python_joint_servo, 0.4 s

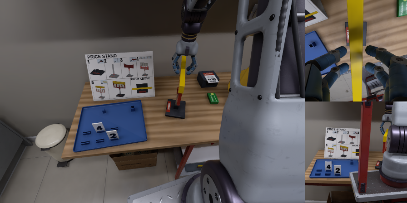R joints 15 27 104 -1 48 102, 728 -140 1106, 1 -1 -100, -45 -89 0, 33, tips 18 -24 146, 18 25 146, -18 25 146, -18 -23 146. Torso joints 534. Base. Head -17 47. Camera 213 167 1505, 65 -19 -73, -29 -96 0
arm.servo_j([0.260, 0.468, 1.822, -0.010, 0.839, 1.782])
arm.gripper.move(0.033)
arm.move_thumb(0.018, -0.024, 0.146)
arm.move_index(0.018, 0.025, 0.146)
arm.move_middle(-0.018, 0.025, 0.146)
arm.move_ring(-0.018, -0.023, 0.146)
torso.move(0.534)
base.move(0.000, 0.000, 0.000)
head.move(-0.289, 0.825)

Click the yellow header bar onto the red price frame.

arm.servo_j([0.260, 0.403, 1.798, -0.009, 0.928, 1.782])
arm.gripper.move(0.039)
arm.move_thumb(0.018, -0.028, 0.146)
arm.move_index(0.018, 0.028, 0.146)
arm.move_middle(-0.018, 0.029, 0.146)
arm.move_ring(-0.018, -0.028, 0.146)
